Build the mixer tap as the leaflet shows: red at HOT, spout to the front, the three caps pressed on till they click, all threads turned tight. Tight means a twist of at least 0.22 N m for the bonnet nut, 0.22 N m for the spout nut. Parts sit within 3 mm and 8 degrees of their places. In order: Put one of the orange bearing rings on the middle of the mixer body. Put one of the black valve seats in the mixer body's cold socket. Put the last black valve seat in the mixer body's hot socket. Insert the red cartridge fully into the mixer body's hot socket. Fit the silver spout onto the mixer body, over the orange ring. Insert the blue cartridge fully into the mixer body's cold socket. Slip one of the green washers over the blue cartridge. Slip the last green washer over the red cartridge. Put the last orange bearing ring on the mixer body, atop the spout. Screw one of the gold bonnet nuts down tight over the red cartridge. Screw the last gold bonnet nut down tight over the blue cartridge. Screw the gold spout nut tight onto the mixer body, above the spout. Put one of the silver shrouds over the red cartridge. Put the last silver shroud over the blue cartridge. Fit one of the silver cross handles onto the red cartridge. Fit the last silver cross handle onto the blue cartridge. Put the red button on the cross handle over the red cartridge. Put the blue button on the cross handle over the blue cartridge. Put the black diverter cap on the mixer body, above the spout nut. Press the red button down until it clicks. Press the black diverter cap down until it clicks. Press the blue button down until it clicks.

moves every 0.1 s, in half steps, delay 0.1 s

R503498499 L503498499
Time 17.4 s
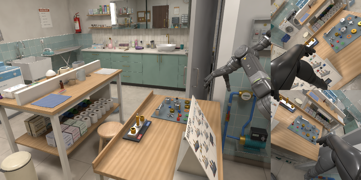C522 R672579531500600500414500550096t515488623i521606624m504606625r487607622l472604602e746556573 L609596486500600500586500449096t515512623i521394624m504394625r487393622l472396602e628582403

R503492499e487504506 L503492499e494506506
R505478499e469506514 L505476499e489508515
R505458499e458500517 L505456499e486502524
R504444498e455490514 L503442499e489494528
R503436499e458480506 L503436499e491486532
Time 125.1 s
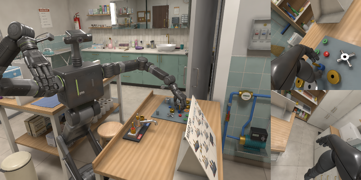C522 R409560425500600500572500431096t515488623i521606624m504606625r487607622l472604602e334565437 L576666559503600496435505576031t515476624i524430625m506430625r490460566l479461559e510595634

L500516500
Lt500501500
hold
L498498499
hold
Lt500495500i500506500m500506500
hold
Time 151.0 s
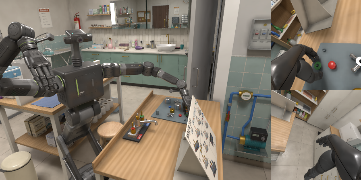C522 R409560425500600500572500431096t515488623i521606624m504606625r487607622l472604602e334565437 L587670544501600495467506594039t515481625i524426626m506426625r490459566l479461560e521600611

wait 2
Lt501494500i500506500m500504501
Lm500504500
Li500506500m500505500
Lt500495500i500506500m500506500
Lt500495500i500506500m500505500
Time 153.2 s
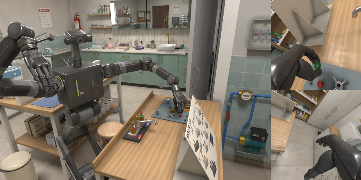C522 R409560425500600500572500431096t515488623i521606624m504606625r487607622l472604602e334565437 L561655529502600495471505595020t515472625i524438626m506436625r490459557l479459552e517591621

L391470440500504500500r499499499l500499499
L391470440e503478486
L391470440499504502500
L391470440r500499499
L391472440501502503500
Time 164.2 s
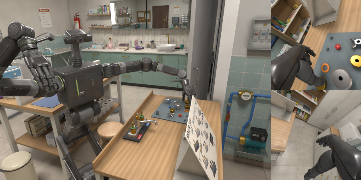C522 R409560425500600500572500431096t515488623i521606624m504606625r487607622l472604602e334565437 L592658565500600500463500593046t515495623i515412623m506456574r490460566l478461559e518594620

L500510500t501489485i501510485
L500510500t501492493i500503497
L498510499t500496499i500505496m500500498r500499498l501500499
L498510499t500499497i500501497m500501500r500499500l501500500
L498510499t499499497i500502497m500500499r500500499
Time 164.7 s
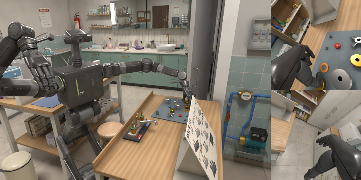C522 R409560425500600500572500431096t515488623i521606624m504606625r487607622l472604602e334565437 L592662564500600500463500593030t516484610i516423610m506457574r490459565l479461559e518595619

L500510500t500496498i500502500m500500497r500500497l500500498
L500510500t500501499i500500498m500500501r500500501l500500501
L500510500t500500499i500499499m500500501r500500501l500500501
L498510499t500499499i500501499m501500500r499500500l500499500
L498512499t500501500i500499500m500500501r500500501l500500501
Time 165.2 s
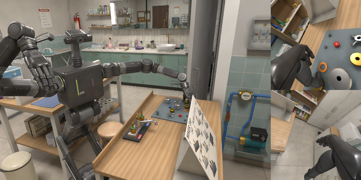C522 R409560425500600500572500431096t515488623i521606624m504606625r487607622l472604602e334565437 L592665564500600500463500593028t515483608i516423609m506456573r490460565l479460559e518596618

L497512501t500499500i500502499m500500499r500500499l500500499
L498510499t500497500i500503499m500500497r500500497l500500497
L498510499r500500497l501500497
L498512499t501502499i500498499m500500502r500500502l500500502
L500518500r500500502l500501502
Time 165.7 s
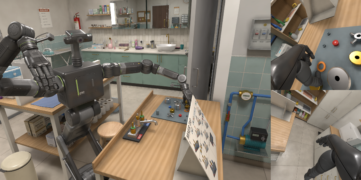C522 R409560425500600500572500431096t515488623i521606624m504606625r487607622l472604602e334565437 L592668564500600500463500593025t516481608i516425608m506457571r490460563l479461557e519598618

L500528500t500503499r500500502l500500502
L498540499r500500501l500500501
L498538499
L498526499
L500512500
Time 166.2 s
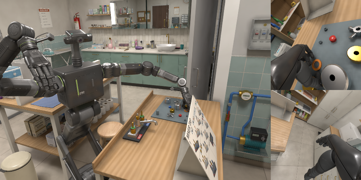C522 R409560425500600500572500431096t515488623i521606624m504606625r487607622l472604602e334565437 L592675564500600499463500593030t516484607i516422607m506456574r490460566l478461560e519601616

hold
hold
L500504500502500501500
hold
hold
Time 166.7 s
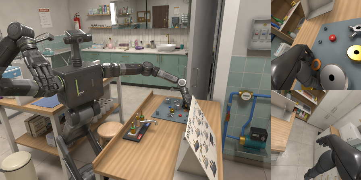C522 R409560425500600500572500431096t515488623i521606624m504606625r487607622l472604602e334565437 L592675564500600500463500593029t516484607i516422607m506456574r490460566l478461560e519602615

Lt500501500
Lt501495500i501505501
hold
hold
Lt500497500i500505500
Li500505500
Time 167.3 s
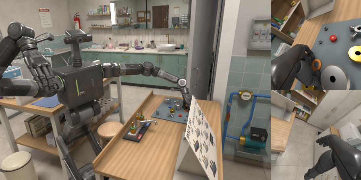C522 R409560425500600500572500431096t515488623i521606624m504606625r487607622l472604602e334565437 L593675564500600500463500593023t517479607i517426607m506456574r490460566l478461560e520602615

Lt500498500
Li500505500
Lt501497500i501505501
Lt501497500
Lt500499499i500501499
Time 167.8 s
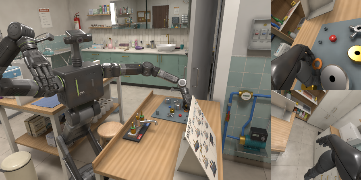C522 R409560425500600500572500431096t515488623i521606624m504606625r487607622l472604602e334565437 L593675564500600500463500593018t517477607i517431608m506456574r490460566l478461560e519602615

Lt499498498i500503498m500500498r500500498l501500498
Lm500500497r500500497
L498500503t500496499i500504499m500500497l501500497
L496496502m500500497r500500497
L497492501t500496499i501505499m500500497r500500497l500500498
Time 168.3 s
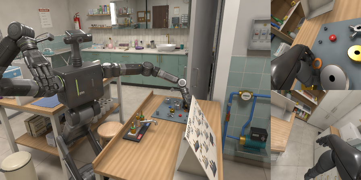C522 R409560425500600500572500431096t515488623i521606624m504606625r487607622l472604602e334565437 L592675564500600500463500593017t517476606i517431607m506456570r490460562l479461556e519602615

L499488502i501506499m500500497l500500498
L500484500t500498499i500504499m500500497r500500497l500499498
L498480499i500503499m500500497r500499498
L498478499t500497500i500503500l500499499
L498478499m500499500r500499500
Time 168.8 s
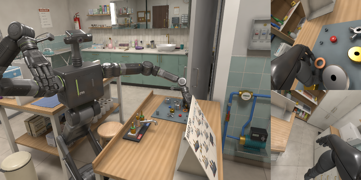C522 R409560425500600500572500431096t515488623i521606624m504606625r487607622l472604602e334565437 L592672564500600500463500593014t517474606i518435607m506456566r490459559l479460554e519600616

L498478499t500498500i500502500m500500501e498482503
L498476499t501497499i501503499m500499500r499499499e501484503
L500480500t501497501i501504501m500501508r500501507l500501506
Lt500496501i500504501r500501507
Li500504501
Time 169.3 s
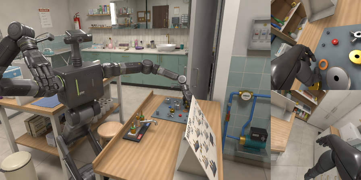C522 R409560425500600500572500431096t515488623i521606624m504606625r487607622l472604602e334565437 L592668564500600500463500593007t518470607i518439608m506457572r490460564l478461558e519598617

Lt500497500i500505500
Lt500497500i500505500
Lt500497500i500505500
Lt500497500i501505500
Lt500497500i500505500
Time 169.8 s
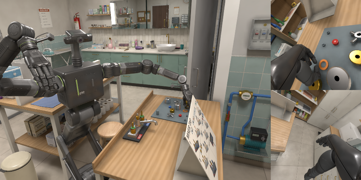C522 R409560425500600500572500431096t515488623i521606624m504606625r487607622l472604602e334565437 L593668564500600500463500593000t517464607i519447608m506457574r490460566l478461560e519598617

Lt500497500i500503500
L496492500500504500500t500504500i499491500
L494480499500512500500t500510501i498484500
L490464497500522500500t499515500i497481499
L485448494500534500500t499516501i498482499
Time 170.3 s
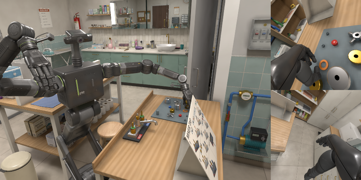C522 R409560425500600500572500431096t515488623i521606624m504606625r487607622l472604602e334565437 L592665564500600500469500595012t517472607i517434608m506457574r490460566l478461560e519597617

L481444494500536500500t498512501
L485450494498532499500t498507500
L489466496500522500500
Lt501501499
Lt501500499
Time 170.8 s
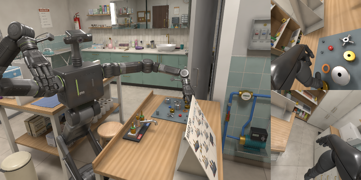C522 R409560425500600500572500431096t515488623i521606624m504606625r487607622l472604602e334565437 L589656563500600500491500600030t516484607i516422607m506457574r490460566l478461560e520595615

L497498501500500500500
hold
hold
L500516500
L500536500
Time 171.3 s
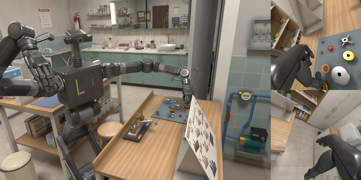C522 R409560425500600500572500431096t515488623i521606624m504606625r487607622l472604602e334565437 L589658563500600500491500600030t516484607i516422607m506457574r490460566l478461560e520595615

L500562500
L500574500
L500574500
L498564499
L498544499
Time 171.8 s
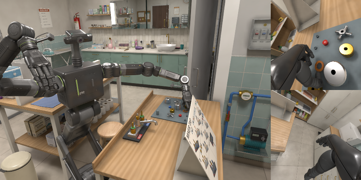C522 R409560425500600500572500431096t515488623i521606624m504606625r487607622l472604602e334565437 L589673563500600500491500600029t516484607i516422607m506457574r490460566l478461560e521603611

L497528501
L498512499
hold
hold
hold
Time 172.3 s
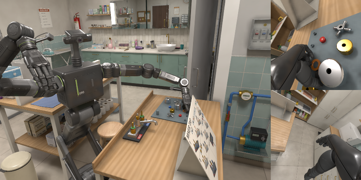C522 R408560425500600500572500431096t515488623i521606624m504606625r487607622l472604602e334565437 L589675563500600500490500600029t516483607i516422607m506457574r490460566l478461560e521605610

Lt500498500i500502501
Lt501495500i501505501
hold
L499508502t501495500
Li500505500
hold
Lt500498500i500505500
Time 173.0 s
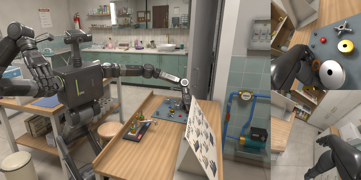C522 R408560425500600500572500431096t515488623i521606624m504606625r487607622l472604602e334565437 L589675562500600499491501600022t516479606i517427607m506457574r490460566l478461560e521605609

Lt500498500i500505500
hold
Lt500503500i501504500
Li501504501
hold
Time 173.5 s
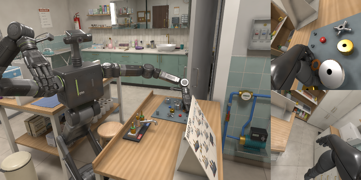C522 R409560425500600500572500431096t515488623i521606624m504606625r487607622l472604602e334565437 L589676563500600499491501600020t516479606i517431607m506457574r490460566l478461560e521605609

Li500504501
Li500504501
Li500505500
hold
Li500500501
Lt500498500i500501500m500500499r500500499l501500499
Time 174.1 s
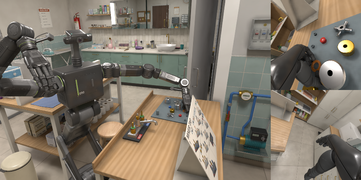C522 R409560424500600500572500431096t515488623i521606624m504606625r487607622l472604602e334565437 L589675562500600499491501600021t516481606i517434607m506457574r490460566l478461560e521605609

Lt500496500i500503499m500500497r500500497l501500498
L499504506l501500497
L497500505i501505499m500500497r500500497
L498496503t500497499i501506498m500500497r500500497l500500498
L498492503i501507498m500500497r500500497l500500498
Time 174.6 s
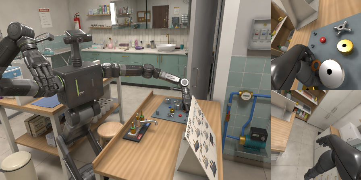C522 R409560425500600500572500431096t515488623i521606624m504606625r487607622l472604602e334565437 L589675563500600500491500600019t517478607i517433608m506457570r490460562l479461557e521604610

L499486502
L499480502t500496498i501508497m500500497r500500497l501499498
L498476499
L498476499m500500497r500499497l500499498
L498476499
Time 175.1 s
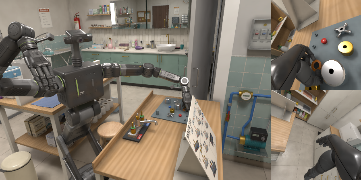C522 R409560425500600500572500431096t515488623i521606624m504606625r487607622l472604602e334565437 L589671563500600500491500600018t518478607i517433608m506457566r490459558l479459553e521603611

L500478500m500499498l500500498
L500484500
L497492501t499496497m500499498r499499499l500499499
hold
hold
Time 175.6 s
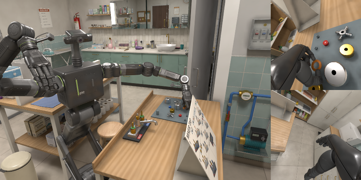C522 R409560425500600500572500431096t515488623i521606624m504606625r487607622l472604602e334565437 L589669563500600500491500600019t518478607i517433608m506455563r490458557l478459552e520601612

Lr500499499l500500499
L498488499
L495470497
L482452487
L456440472501500503500
L430442458
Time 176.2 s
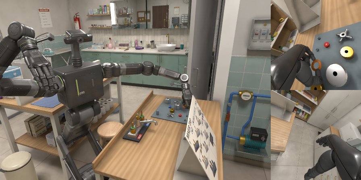C522 R409560425500600500572500431096t515488623i521606624m504606625r487607622l472604602e334565437 L586662561500600500491500600019t518478607i517433608m506455563r490458556l478459551e519598617

L409454446501502503500e478470554
L398468437501502503500e478478547
L394476435e485480535
L395478433502500504500e486490524
L396478436e493490517
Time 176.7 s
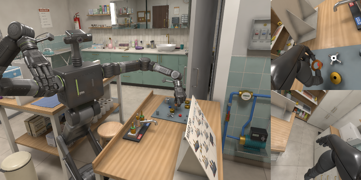C522 R409560425500600500572500431096t515488623i521606624m504606625r487607622l472604602e334565437 L563654547498600501492498600019t518478607i517433608m506455563r490458556l478459551e514593627

L394476435
L396476436500500504500
L396476436
L397476434500502504500t498496497r500499500
L397478434501502503500
